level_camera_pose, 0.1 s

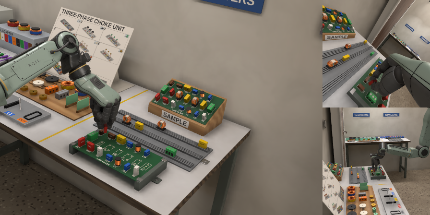R -108 546 935, 5 100 -1, 92 -5 -38, 0, tips 18 44 148, 30 63 151, 8 54 76, -13 51 67. Base. Camera 628, 5 45 89, 99 -12 0
R473636484505600499592495462000t500500500i500500500m500500500r500500500 B500500500

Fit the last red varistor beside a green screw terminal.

R472637479504600496581495441000t508519494i496480491m500499501r500499500
